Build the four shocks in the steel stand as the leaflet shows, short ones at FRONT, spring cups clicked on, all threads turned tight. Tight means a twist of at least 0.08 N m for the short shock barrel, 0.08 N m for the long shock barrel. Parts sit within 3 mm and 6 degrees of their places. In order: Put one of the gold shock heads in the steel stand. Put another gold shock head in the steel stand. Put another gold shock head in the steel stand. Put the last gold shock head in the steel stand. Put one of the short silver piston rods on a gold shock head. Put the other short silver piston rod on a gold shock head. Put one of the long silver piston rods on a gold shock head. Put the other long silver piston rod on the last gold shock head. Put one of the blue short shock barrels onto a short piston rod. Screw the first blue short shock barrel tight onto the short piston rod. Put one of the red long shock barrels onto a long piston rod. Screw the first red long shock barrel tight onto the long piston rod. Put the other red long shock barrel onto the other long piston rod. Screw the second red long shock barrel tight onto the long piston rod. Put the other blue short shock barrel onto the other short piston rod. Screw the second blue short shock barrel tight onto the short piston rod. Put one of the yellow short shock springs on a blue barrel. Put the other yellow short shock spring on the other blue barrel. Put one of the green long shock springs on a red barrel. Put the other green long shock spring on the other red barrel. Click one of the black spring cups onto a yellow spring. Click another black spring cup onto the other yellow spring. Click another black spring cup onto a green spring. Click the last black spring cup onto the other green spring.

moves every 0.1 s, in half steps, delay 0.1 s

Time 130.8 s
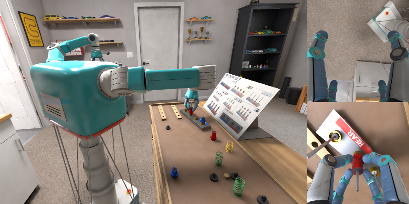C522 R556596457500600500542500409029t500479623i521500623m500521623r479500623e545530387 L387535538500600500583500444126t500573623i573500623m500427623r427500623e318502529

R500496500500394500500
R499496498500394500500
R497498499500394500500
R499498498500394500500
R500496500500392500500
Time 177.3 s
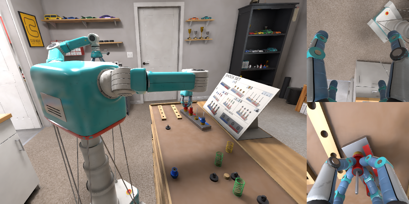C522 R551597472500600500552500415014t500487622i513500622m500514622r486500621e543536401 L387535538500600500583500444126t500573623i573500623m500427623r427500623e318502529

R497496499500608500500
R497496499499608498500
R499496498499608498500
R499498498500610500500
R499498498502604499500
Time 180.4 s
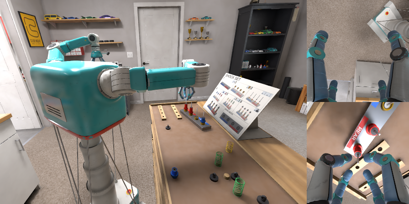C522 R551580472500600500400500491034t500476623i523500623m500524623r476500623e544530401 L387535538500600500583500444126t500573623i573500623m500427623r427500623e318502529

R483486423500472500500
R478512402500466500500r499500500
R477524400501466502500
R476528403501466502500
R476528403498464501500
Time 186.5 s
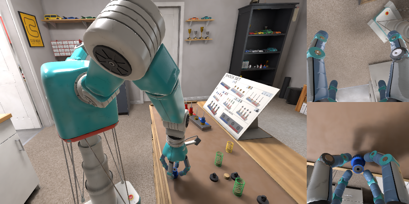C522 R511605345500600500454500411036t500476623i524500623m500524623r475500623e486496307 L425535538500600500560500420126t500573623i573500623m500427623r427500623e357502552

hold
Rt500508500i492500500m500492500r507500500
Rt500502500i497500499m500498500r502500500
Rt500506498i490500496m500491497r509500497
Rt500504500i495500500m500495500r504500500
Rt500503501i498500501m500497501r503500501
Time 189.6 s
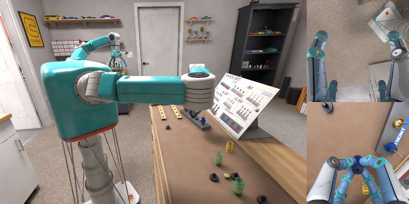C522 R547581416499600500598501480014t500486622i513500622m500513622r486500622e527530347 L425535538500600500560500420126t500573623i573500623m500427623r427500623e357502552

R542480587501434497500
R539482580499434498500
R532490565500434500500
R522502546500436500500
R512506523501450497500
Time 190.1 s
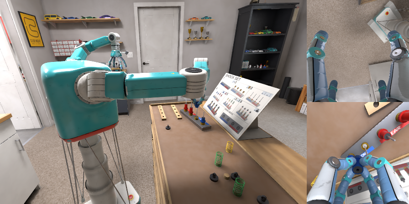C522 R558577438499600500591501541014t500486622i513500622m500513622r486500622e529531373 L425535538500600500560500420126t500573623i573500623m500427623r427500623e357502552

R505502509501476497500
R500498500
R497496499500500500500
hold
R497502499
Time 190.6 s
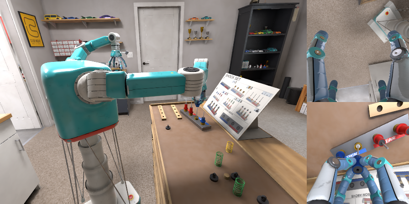C522 R560579442500600500580500560014t500486622i513500622m500513622r486500622e529531377 L425535538500600500560500420126t500573623i573500623m500427623r427500623e357502552

R497512499
R498526501
R498536501
R497540499
R499542498m500483490r516501491
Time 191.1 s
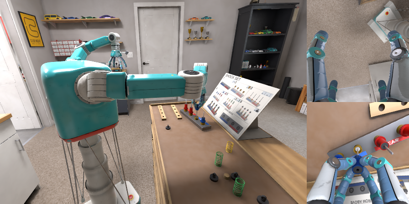C522 R560585442500600500580500560014t500486622i513500622m500513622r486500622e529534377 L425535538500600500560500420126t500573623i573500623m500427623r427500623e357502552

R499542498
R499540498
R499528498
R498510501
hold
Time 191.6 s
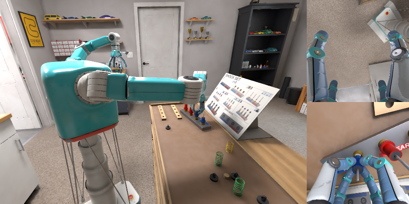C522 R560596442500600500580500560014t500486622i513500622m500513622r486500622e528539377 L425535538500600500560500420126t500573623i573500623m500427623r427500623e357502552

hold
R499496498
hold
hold
R497496497
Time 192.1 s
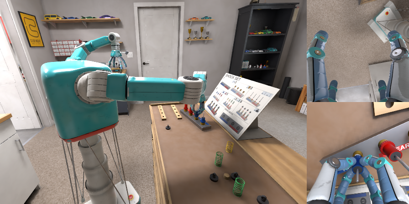C522 R560596442500600500580500560014t500486622i513500622m500513622r486500622e528539377 L425535538500600500560500420126t500573623i573500623m500427623r427500623e357502552

hold
hold
hold
hold
R500496500
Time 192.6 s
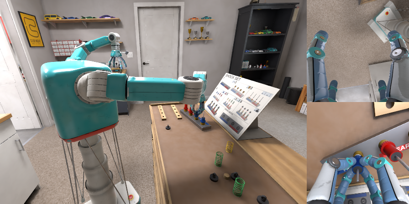C522 R560595441500600500580500560014t500486622i513500622m500513622r486500622e528539377 L425535538500600500560500420126t500573623i573500623m500427623r427500623e357502552

R502500499
R500504500
R497506499
R497506499
R499504498
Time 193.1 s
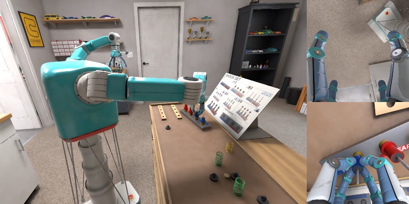C522 R560597442500600500580500560014t500486622i513500622m500513622r486500622e528539377 L425535538500600500560500420126t500573623i573500623m500427623r427500623e357502552

R499504498
R497506499i483501490m500482490r516501491
R499498498t500512494i482501490m500482489r517501491
Ri482501490r517501491
Ri482501490r517501491
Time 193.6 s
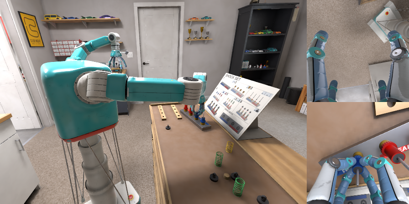C522 R560597442500600500580500560014t500486622i513500622m500513622r486500622e528540377 L425535538500600500560500420126t500573623i573500623m500427623r427500623e357502552

Rr517501491
hold
hold
R497494499
R497492499t500511494i483501491m500483490r516501491
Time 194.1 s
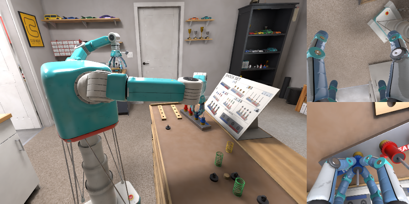C522 R560597441500600500580500560014t500486622i513500622m500513622r486500622e528540377 L425535538500600500560500420126t500573623i573500623m500427623r427500623e357502552

hold
Ri484501491m500483491r516501492
hold
hold
R500496500t500510494i485501491m500484491r515501492
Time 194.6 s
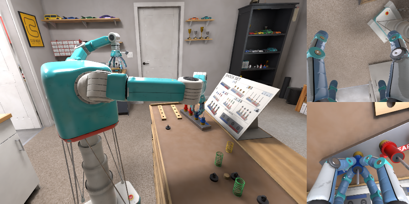C522 R560597441500600500580500560014t500486623i513500622m500513622r486500622e528539377 L425535538500600500560500420126t500573623i573500623m500427623r427500623e357502552

Rt500510495i485501492m500485492r514501493
R499496503i486501493r514501493
Ri485501492m500484491r515501492
R499500498
R499502498
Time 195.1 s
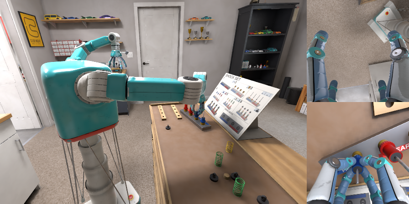C522 R560596442500600500580500560014t500486623i513500622m500513622r486500622e528539378 L425535538500600500560500420126t500573623i573500623m500427623r427500623e357502552

R499506498i486501493m500485492r514501493
R497506499t500509495i486501493r513501493
R497506499500498500500i487501493m500486492r513501493
R499496498500500500500i487501493r513501493
Ri487501493r513501493
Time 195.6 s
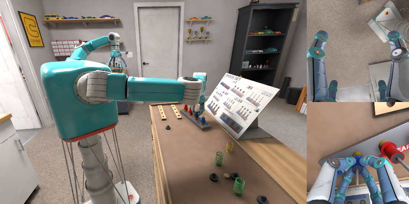C522 R560597442500600500579500561014t500486622i513500622m500513622r486500622e528540377 L425535538500600500560500420126t500573623i573500623m500427623r427500623e357502552

hold
R498498501
hold
hold
R499494498t500511494i484501491m500483490r516501491
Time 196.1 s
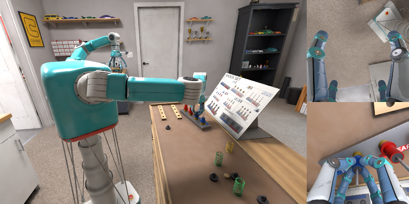C522 R560597442500600500580500560014t500486622i513500622m500513622r486500622e528540378 L425535538500600500560500420126t500573623i573500623m500427623r427500623e357502552

R497490499t500512494i483501491r516501491
Ri483501491
Ri483501491r516501491
R499498498t500511494i484501491r516501491
Ri484501491m499484491r516501492
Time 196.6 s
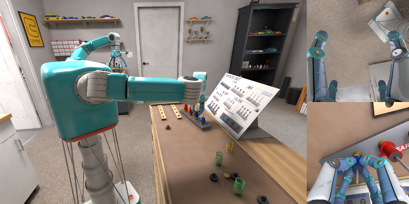C522 R560596442500600500580500560014t500486623i513500622m500513622r486500622e528539377 L425535538500600500560500420126t500573623i573500623m500427623r427500623e357502552

hold
Rt500510495i485501492r515501492
R497498499500498500500i485501492m499485492r514501492
R497500499i486501492r514501492
R499502498i486501493r514501493
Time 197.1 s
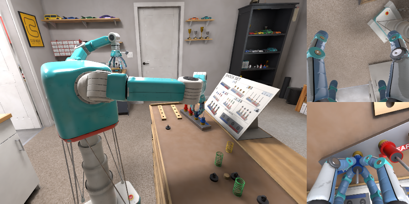C522 R560596442500600500579500561014t500486623i513500622m500513622r486500622e528539377 L425535538500600500560500420126t500573623i573500623m500427623r427500623e357502552

R499504498
R498504501
R498504501t500509495i486501493m499486493r513501493
R497502499i487501493m499486493r513501493
R499500498i487501493m499486493r513501493
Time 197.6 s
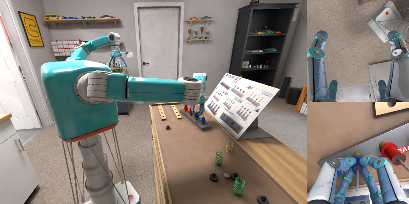C522 R560598442500600500579500561014t500486623i513500623m500513622r486500622e528540378 L425535538500600500560500420126t500573623i573500623m500427623r427500623e357502552

Ri487501493r513501493
Ri486501492m499485492r514501493
Rt500510495i485501492m499484491r515501492
R497500499500524500500i485501492m499484491r515501492
R497500499500566500500i485501492m499484491r515501492
R499500498500594500500i485501492r515501492
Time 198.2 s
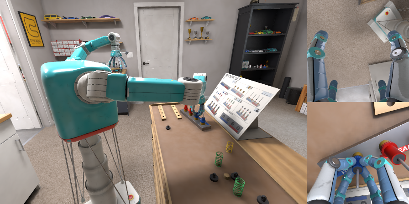C522 R560598442500600500583500556014t500486622i513500622m500513622r486500622e528540378 L425535538500600500560500420126t500573623i573500623m500427623r427500623e357502552

R499500498500604500500
R497500499500606500500
R497500499502606499500
R497500499501606497500
R499500498500606500500
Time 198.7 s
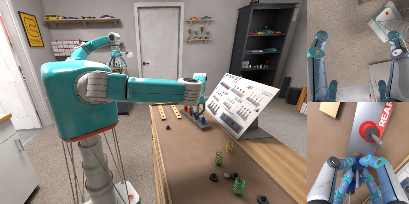C522 R560598442500600500595500468014t500486622i513500622m500513622r486500622e528541377 L425535538500600500560500420126t500573623i573500623m500427623r427500623e357502552

R498500501500606500500
R498500501500604500500
R497500499500604500500
R497500499500604500500
R498500501500604500500
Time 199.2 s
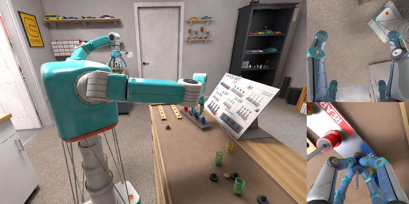C522 R560598442500600500526500403014t500486622i513500622m500513622r486500622e528542378 L425535538500600500560500420126t500573623i573500623m500427623r427500623e357502552

R498500501500606500500
R497500499501604497500
R497500499499604498500
R498500501500604500500e497514503
R498500501500604500500
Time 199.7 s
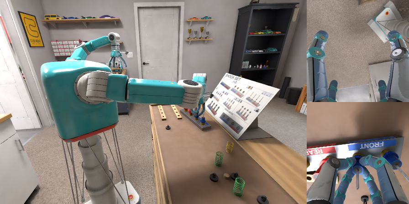C522 R560598442500600500435500424014t500486622i513500622m500513622r486500622e528543377 L425535538500600500560500420126t500573623i573500623m500427623r427500623e357502552

R498500501502606499500
R498500501502606499500
R498500501500604500500
R498500501500604500500
R498500501500604500500
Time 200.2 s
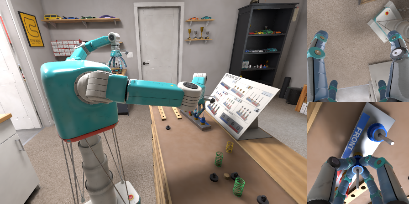C522 R560598442500600500401500510014t500486622i513500622m500513622r486500622e527546378 L425535538500600500560500420126t500573623i573500623m500427623r427500623e357502552

R497500499500604500500
R497500499500604500500
R498500501500604500500
R498500501500606500500
R498500501502606499500
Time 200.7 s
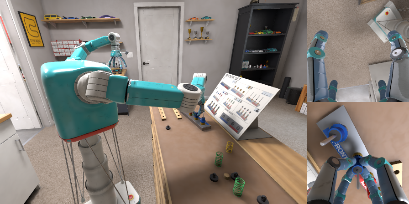C522 R560598442500600500452500588014t500486622i513500622m500513622r486500622e527547378 L425535538500600500560500420126t500573623i573500623m500427623r427500623e357502552

R498500501502582499500
R497500499500540500500
hold
hold
hold
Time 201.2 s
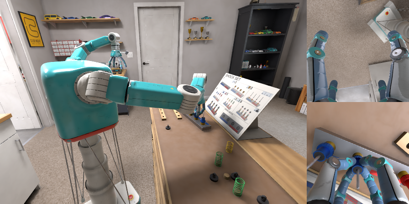C522 R560598442500600500507500600014t500486622i513500622m500513622r486500622e527549378 L425535538500600500560500420126t500573623i573500623m500427623r427500623e357502552

R500500500500496500500t500505497i492501496m500492496r508501496
R500500500500492500500t500499500i499500500m500499500r501500500
R498500501500484500500t500499500i501500500m500501500r499500500
R497500499500472500500t500498500i503500500m500503500r497500500
R499502498500442500500t500497500i504500500m500504500r496500500
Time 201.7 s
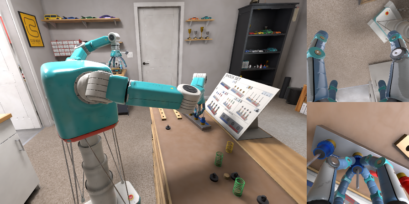C522 R560598442500600500499500600017t500484623i514500623m500515623r485500623e527548378 L425535538500600500560500420126t500573623i573500623m500427623r427500623e357502552

R499500498500410500500t500495500i506500500m500505500r495500500
R498498501500396500500m500505500r494500501
R498498501500392500500r493500501
R500496500500394500500r497500501e501498502
R499496498500394500500m500501501r500500501
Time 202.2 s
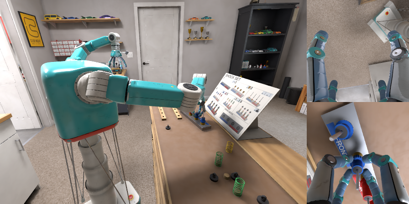C522 R560599442500600500424500565028t500479623i520500623m500521622r478500623e527547378 L425535538500600500560500420126t500573623i573500623m500427623r427500623e357502552

R497498499500394500500
R499496498500394500500r501500500
R499496498498394501500
R499498498498394501500
R498498501500394500500
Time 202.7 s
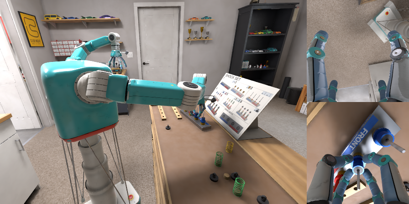C522 R560599442500600500404500472029t500479623i521500623m500521623r479500623e527545378 L425535538500600500560500420126t500573623i573500623m500427623r427500623e357502552

R499496498500394500500
R499496498500394500500
R497496499501392502500
R497498499501392502500
R500498500500394500500
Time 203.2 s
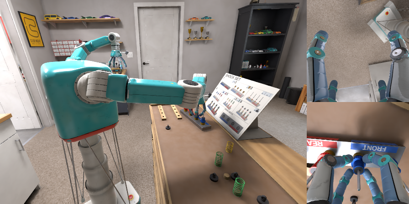C522 R560599442500600500471500404029t500479623i521500623m500521623r479500623e528543378 L425535538500600500560500420126t500573623i573500623m500427623r427500623e357502552

R500496500500394500500
R498496501500394500500
R499496498500394500500
R499498498500396500500
R499498498500394500500
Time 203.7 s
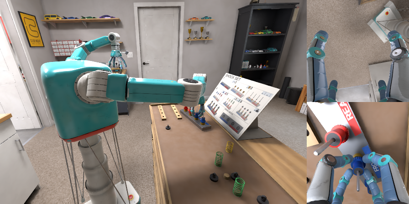C522 R560599442500600500565500424029t500479623i521500623m500521623r479500623e528541378 L425535538500600500560500420126t500573623i573500623m500427623r427500623e357502552

R497496499500394500500
R497496499498394501500
R499498498498394501500
R500498500501394502500
R500496500501394502500
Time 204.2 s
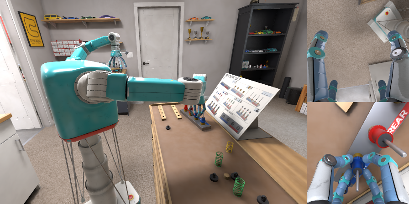C522 R560599442500600500599500512029t500479623i521500623m500521623r479500623e528540378 L425535538500600500560500420126t500573623i573500623m500427623r427500623e357502552

R497496499500394500500
R497496499500400500500
R499498498500438500500
R499498498500478500500
hold
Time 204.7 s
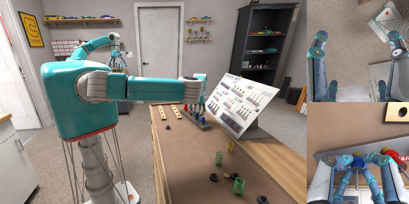C522 R560599442500600500563500578029t500479623i521500623m500521623r479500623e528539377 L425535538500600500560500420126t500573623i573500623m500427623r427500623e357502552

hold
R497496499500504500500t500503501i497500501m500495500r504500500e500506500
R498496501500508500500t500504501i496500501m500494500r505500500e498510501
R498498501500514500500t500505500i496500500m500494500r505500500e499506503
R500498500500528500500t500502499i498500499m500498499r501500499
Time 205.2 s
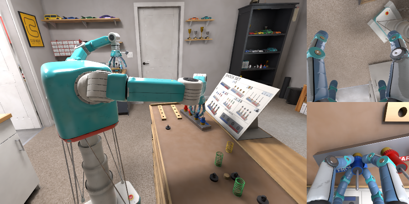C522 R560599442500600500565500576022t500482624i518500624m500518624r482500623e528540377 L425535538500600500560500420126t500573623i573500623m500427623r427500623e357502552

R499498498500558500500t500505497i493500496m500492496r507500496
R497498499500588500500t500508497i490500496m500489495r511500496
R497498499499604498500t500508497i490500496m500489495r510500496
R497498499499606498500i489500495m500489495r511500495
R497498499502606499500t500508496i488500494m500487494r513500494
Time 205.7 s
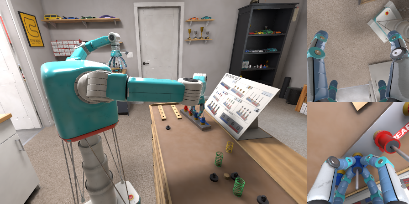C522 R560599442500600500599500516016t500485623i515500622m500515623r484500623e528541378 L425535538500600500560500420126t500573623i573500623m500427623r427500623e357501552

R497500499502606499500t500509496i487500494m500486493r514500493
R497500499500606500500t500510495i485500493m500485492r515500492
R498498501500606500500t500511494i484500492m500483491r517500491
R498500501500606500500i483500491m500482490
R497500499502606499500t500512494i482500490m500481489r519500490
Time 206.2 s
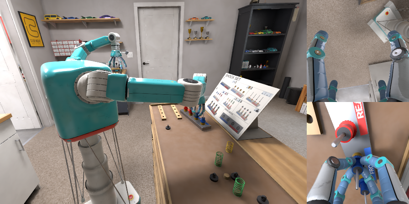C522 R561599442500600500568500427016t500486622i515500622m500515623r484500623e528541378 L425535538500600500560500420126t500573623i573500623m500427623r427500623e357501552

R498500501502608499500
R498500501500608500500
R498500501500606500500
R498500501502606499500
R498500501502606499500
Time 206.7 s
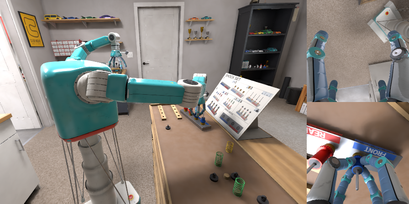C522 R560599442500600500475500403015t500486623i515500622m500515623r484500623e528543378 L425535538500600500560500420126t500573623i573500623m500427623r427500623e357501552

R498500501500608500500
R498500501500608500500
R498500501499606498500
R498500501499606498500e496516501
R500500500502606499500
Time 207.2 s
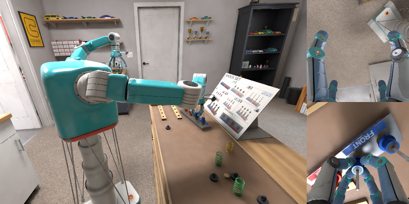C522 R560599442500600500405500468015t500486623i515500622m500515623r484500623e528544378 L425535538500600500560500420126t500573623i573500623m500427623r427500623e357501552

R500500500502608499500
R500500500500608500500
R500500500500606500500
R500500500499606498500
R500500500499606498500
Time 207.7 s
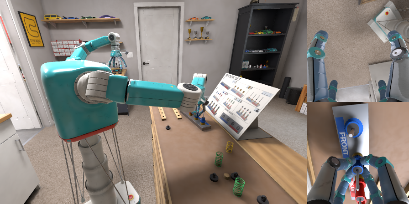C522 R560599442500600500421500562015t500486623i515500622m500515623r484500623e527547378 L425535538500600500560500420126t500573623i573500623m500427623r427500623e357502552

R499500498500606500500
R499500498500608500500
R499500498500600500500
R497500499500562500500
R497500499500522500500
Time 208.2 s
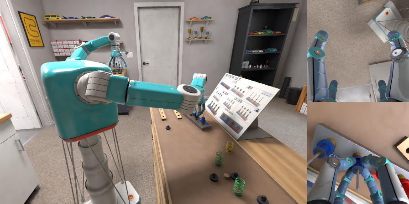C522 R560599442500600500503500600015t500486623i515500622m500515623r484500623e527549378 L425535538500600500560500420126t500573623i573500623m500427623r427500623e357502552

hold
hold
R497500499500496500500t500512493
R497500499500490500500t500508496i487500493m500487493r513500493
R497500499500484500500t500499499i498500498m500498498r503500498
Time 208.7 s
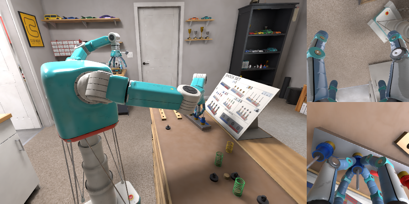C522 R560599442500600500506500600015t500486623i515500622m500515623r484500623e526549378 L425535538500600500560500420126t500573623i573500623m500427623r427500623e357502552

R499500498498472501500t500494500i505500500m500506500r495500500
R499500498498440501500t500493501i507500501m500507501r494500501
R499498498500410500500t500494501m500508501r493500501
R499496498500396500500t500497501r495500501
R498496501500396500500i501500500m500502500r498500500
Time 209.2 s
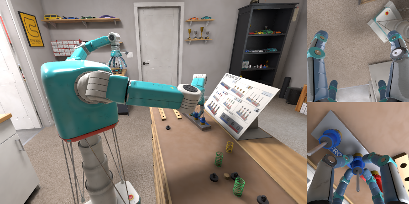C522 R560599442500600500455500589029t500479623i521500623m500521623r479500623e527548378 L425535538500600500560500420126t500573623i573500623m500427623r427500623e357502552

R498496501500394500500t500501500m500499500r501500500
R499496498500392500500m500499500r501500500
R499496498500392500500
R499498498500394500500
R500498500500394500500
